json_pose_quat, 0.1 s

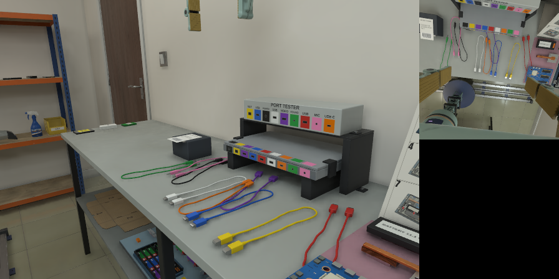R 700 -360 431, -1 -2 -100, 0 -100 2, 176. Camera 268 -917 343, 56 79 -25, 81 -59 -4
{"arm": {"position": [0.700, -0.360, 0.431], "rotation": [0.008, 1.000, -0.001, -0.007], "gripper": 0.176}}

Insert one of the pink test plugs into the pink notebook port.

{"arm": {"position": [0.706, -0.354, 0.431], "rotation": [0.000, 1.000, 0.000, 0.000]}}
